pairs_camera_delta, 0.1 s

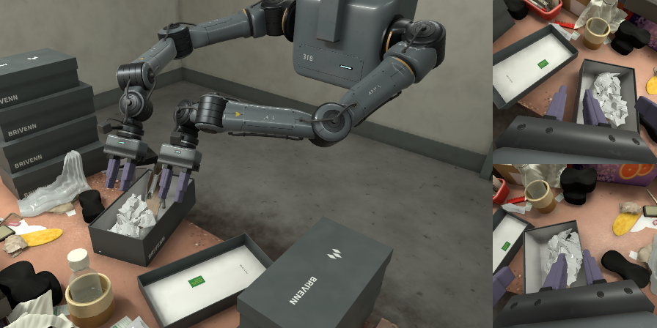R -330 54 1043, -22 97 -6, -94 -19 28, 32. L -187 79 1007, -22 97 -12, -95 -18 26, 33. Base. Camera 729, 2 -86 -51

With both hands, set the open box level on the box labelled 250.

R: position x=-12 y=-2 z=+5 rotation rx=-2.6 ry=-1.2 rz=+0.4 | L: position x=-14 y=+0 z=+2 rotation rx=+0.2 ry=+0.1 rz=+0.3 | base forward=+0 left=+0 turn_left=+0.0
